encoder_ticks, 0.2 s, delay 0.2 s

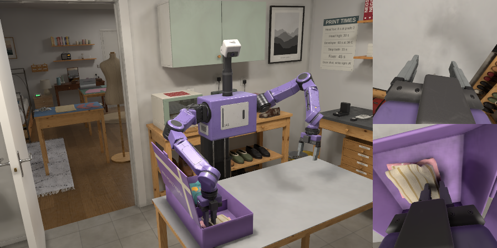R joints 90 52 66 62 -56 -81 34, 585 -444 47, 0 -1 -100, -3 -100 1, 24. L joints 139 48 28 113 -43 -62 -26, 469 239 161, 3 -17 -98, -99 -17 0, 80. Torso joints 811. Base. Camera 1524 -966 786, -87 40 -27, 43 90 -5
3070,2639,2794,2758,1411,1129,2431,24,3626,2598,2366,3338,1557,1345,1751,80,811,0,0,2048

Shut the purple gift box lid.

3097,2656,2768,2813,1331,1116,2500,27,3626,2600,2366,3338,1558,1345,1750,80,811,0,0,2048
